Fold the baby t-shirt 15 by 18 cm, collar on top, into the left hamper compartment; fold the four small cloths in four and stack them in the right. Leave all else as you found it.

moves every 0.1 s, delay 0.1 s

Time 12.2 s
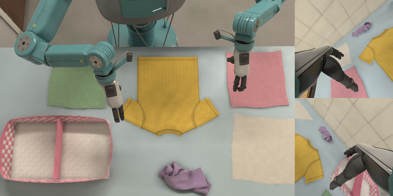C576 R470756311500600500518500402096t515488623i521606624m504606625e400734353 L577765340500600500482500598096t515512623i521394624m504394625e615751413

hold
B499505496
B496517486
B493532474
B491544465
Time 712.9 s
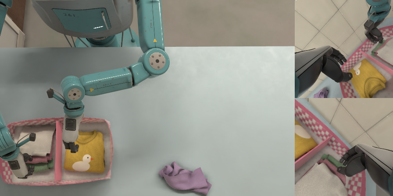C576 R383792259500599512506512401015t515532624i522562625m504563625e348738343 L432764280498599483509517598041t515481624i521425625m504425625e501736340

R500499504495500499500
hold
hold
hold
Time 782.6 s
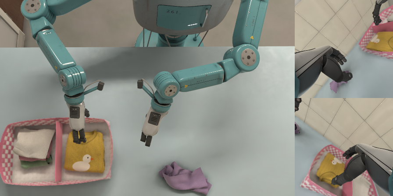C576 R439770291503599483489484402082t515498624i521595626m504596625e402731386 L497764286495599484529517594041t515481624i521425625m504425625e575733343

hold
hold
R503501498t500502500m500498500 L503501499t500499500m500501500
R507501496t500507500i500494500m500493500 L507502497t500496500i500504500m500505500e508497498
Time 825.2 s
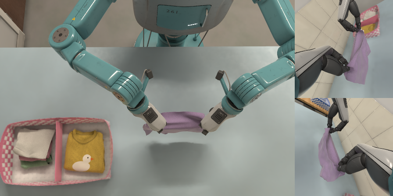C576 R501744289500600500566500425000t516535626i521549625m506548626e433719351 L545745289501600500567499575000t518459624i522446626m504454622e616723344

R486498483499501500500 L487498483500499500500
R485498482499501500500 L485499482
R485499482500502500500 L485499482499499500500
R485499483 L486499483499498500500
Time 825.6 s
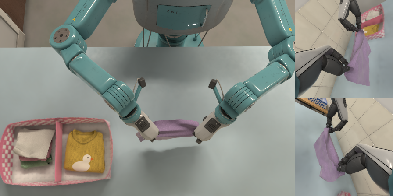C576 R495743282500600500565500424000t515535626i521549625m506548626e434718351 L539745281501600500566499575000t518459624i522446626m504454622e607721342

R487499484 L487499485
R489499487499501501500 L489499487
R492499491 L492500490
R495499494 L495500494
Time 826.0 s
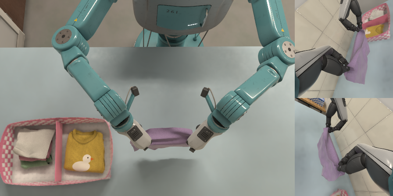C576 R490743276500600499564500423000t515535626i521549625m506548626e436718350 L534744276501600500565499576000t518459624i522446626m504454622e599719340

hold
R499500499 L499499500500499500500
hold
L500500500500500500500
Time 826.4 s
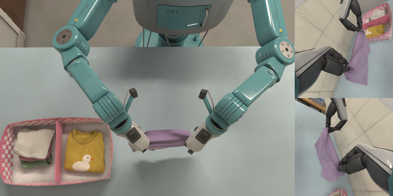C576 R490743275499600499564500423000t515535626i521549625m506548626e436718350 L533744275501600500564499577000t518459624i522446626m504454622e598719340

hold
hold
hold
hold
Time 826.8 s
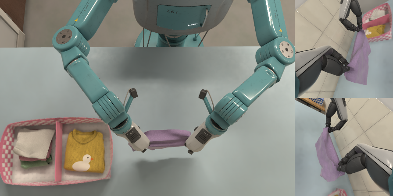C576 R490743275499600499564500423000t515535626i521549625m506548626e436718350 L533744275501600500564500577000t518459624i522446626m504454622e598719340

hold
hold
R499504500 L499503499
R498509499501500499500 L498507499
R496515497 L497513498
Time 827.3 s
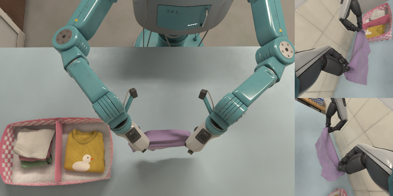C576 R490743275499600499564500423000t515535626i521549625m506548626e436718350 L533745275501600500564500577000t518459624i522446626m504454622e598719340

R495519496 L496517497500500501500
R495521497 L496519498
R496520499 L497518500
R497518504 L497517504e505507501
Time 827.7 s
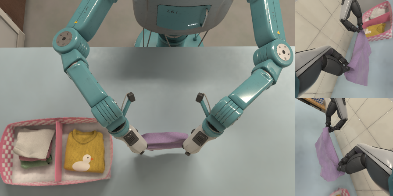C576 R488752274500600500564500423000t515535626i521549625m506548626e435723350 L531752274500600500564500577000t518459624i522446626m504454622e597724340

R497517509 L498516508
R498515514e486506508 L499515513
R498514517e484505510 L499515517
R499512519 L499512519
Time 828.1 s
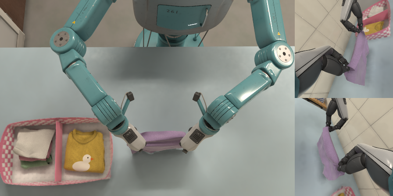C576 R487758278500600500564500423000t515535626i521549625m506548626e431726353 L531758277500600500564500577000t518459624i522446626m504454622e600727341

R499510520 L499510520
R499510521 L499509521
R499509521 L499509521
R499509522 L499509522
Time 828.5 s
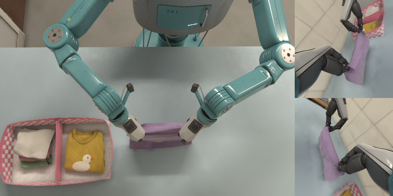C576 R486763286500600500564500423000t515535626i521549625m506548626e424728358 L530763286500600500564500577000t518459624i522446626m504454622e606731342

R499509522 L500510522
R499511522 L500511522
R499513522501499500500 L500512522
R500514522 L500514522
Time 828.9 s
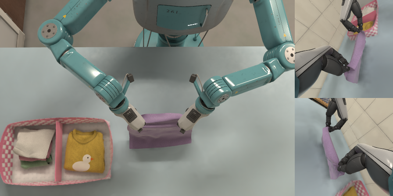C576 R486768297500600500564500423000t515535626i521549625m506548626e417731364 L530768296500600500564500577000t518459624i522446626m504454622e612736344

R500515522 L500515521500501500500e510507504
R500515522e489502512 L500516521
R499516522500499500500 L500516522501501500500
R499515521 L500516522
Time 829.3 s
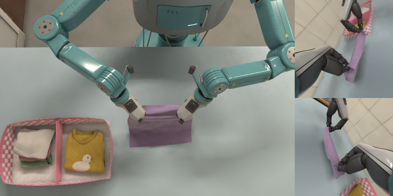C576 R486774306500600500565500424000t515535626i521549625m506548626e413733369 L530774306500600500565501576000t518459624i522446626m504454622e615739346

R499516522501499500500 L500516522500501500500
R500516522 L501516522
R500516522 L500516522501501499500
R500516522501499501500 L500516522
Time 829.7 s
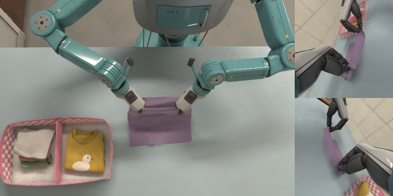C576 R486780314501600500566500424000t515535626i521549625m506548626e410735373 L530780314499600500566501575000t518459624i522446626m504454622e617743348

R500516523 L500516523501501499500
R500516523501499501500 L501516522501501499500
R500516522 L500516522
R499514520501500501500 L500514521501500499500
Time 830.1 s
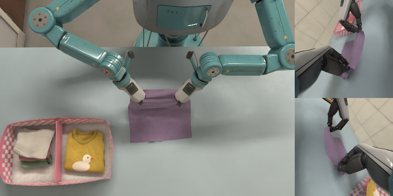C576 R486787324499600501566501425000t515535626i521549625m506548626e407737378 L530787324501600501567499575000t518459624i522446626m504454622e619748350

R500513520502500501500 L500513520502500499500e500505503
R500513520502499501500 L500513519502501498500
R499513520502499502500 L500513520
R500512520 L499512520502501499500
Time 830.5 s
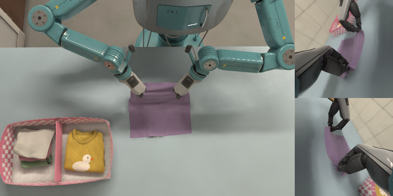C576 R486793333498600503567504426000t515535626i521549625m506548626e406739382 L530793332502600503567496574000t518459624i522446626m504454622e619751351

R500512519502499502500 L500512519502501498500
R500511517 L500511518502501498500
R500510515502499501500 L500509516
R500507512501500501500 L500507512501500499500
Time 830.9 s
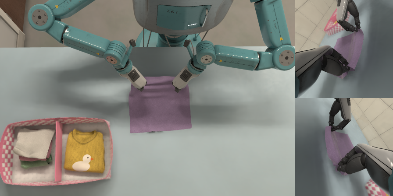C576 R486798341496600506568507427000t515535626i521549625m506548626e405740385 L530798341505600505568493573000t518459624i522446626m504454622e618755353

R500504508501500501500 L500505508501500499500
R500502504
hold
hold
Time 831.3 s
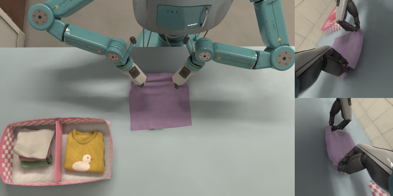C576 R486800345495600507568509427000t515535626i521549625m506548626e405741386 L530800345506600506568492573000t518459624i522446626m504454622e617756353

hold
hold
hold
hold
hold
hold
hold
hold
R499500500
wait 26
R500502500499499500500 L500503501500501500500
R499505500 L500506501
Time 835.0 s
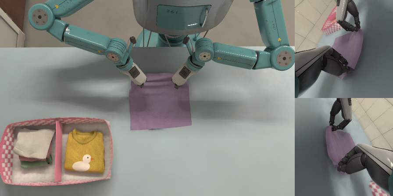C576 R486800345495600506568508427000t515535626i521549625m506548626e404741386 L530800345506600506568492573000t518459624i522446626m504454622e617757354

R498509501498499499500 L501509501499502501500
R498511501498498499500 L501511502498502502500
R498512502498498498500 L502511503498502502500
R498511502498498498500 L501510503498502502500
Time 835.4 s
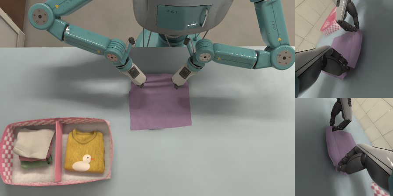C576 R486804345496600504570506429000t515535626i521549625m506548626e404742387 L530804345504600504570494571000t518459624i522446626m504454622e619758355

R497509502497499498500 L501509503498502502500
R498508502497499499500 L501508503498502502500
R498506503498499499500 L502507502498501502500
R498505502499499499500 L502505502
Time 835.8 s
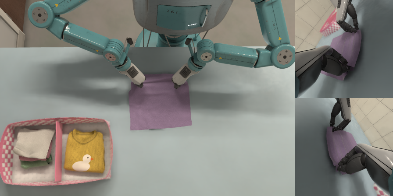C576 R485808346499600500572501430000t515535626i521549625m506548626e403743390 L530808346501600501572498569000t518459624i522446626m504454622e621761358

hold
R499501500 L501501501500501500500
hold
hold
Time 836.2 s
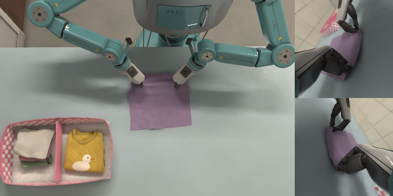C576 R485808346500600500572500431000t515535626i521549625m506548626e403743391 L531809347500600501572500569000t518459624i522446626m504454622e622762359

R498502501t504535484 L501501500499499500500t501472486i497522489
R497502501t502525489i499488494m499496496 L502502501t500483492i498513494m500496501
R496502502501501500500t500503497i500507500m498510499 L503502502t498505499i499493499m500487502
R496502503t499488499i500520501m499523502 L504502502t497522501i499482500m500476503
